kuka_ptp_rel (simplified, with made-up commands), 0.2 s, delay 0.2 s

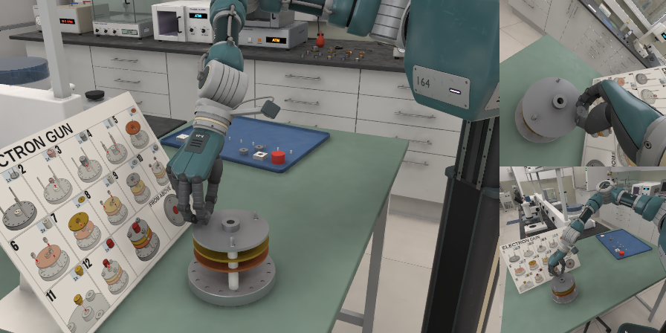R joints 107 36 -126 104 68 -31 49, 565 -34 121, 0 2 -100, 81 59 1, 16, tips 14 31 124, 24 60 125, 6 62 125, -10 41 57, -21 40 52. Torso joints 752. Base. Camera 805 635 523, -40 -82 -41, -90 44 -1

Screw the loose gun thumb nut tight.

PTP_REL {A1 -1.08, A2 -5.29, A3 1.95, A4 -0.01, A5 -1.29, A6 -16.65, A7 22.47}
GRIP(0.5)
SET_ring({ring_x 0.4, ring_y 0.9, ring_z -0.9})
SET_torso({t1 -0.9})
